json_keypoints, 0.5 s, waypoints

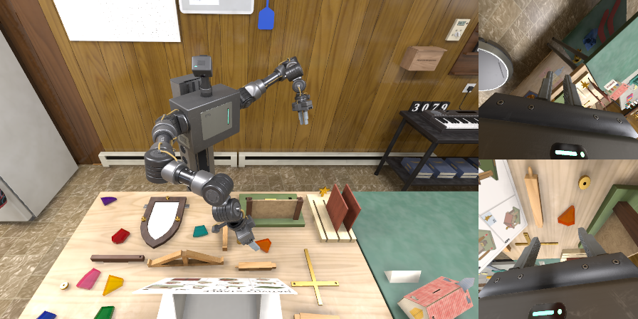R 694 -310 131, 24 38 -89, -89 46 -4, 75. L 438 398 254, 40 -9 -91, 91 -10 41, 21. Base. Camera 993 -685 882, -56 56 -62, 70 72 1
{"right": {"points": [665.2, -355.3, 237.8, 735.8, -331.4, 132.5, 651.8, -287.8, 128.6]}, "left": {"points": [389.5, 408.7, 363.2, 456.5, 396.4, 262.3, 419.3, 400.4, 245.5]}, "base": [0.0, 0.0, 0.000]}

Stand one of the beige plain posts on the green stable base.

{"right": {"points": [669.9, -407.6, 163.0, 745.6, -397.3, 59.0, 676.6, -332.3, 58.4]}, "left": {"points": [389.3, 408.7, 362.9, 456.4, 396.4, 262.1, 419.2, 400.5, 245.2]}}
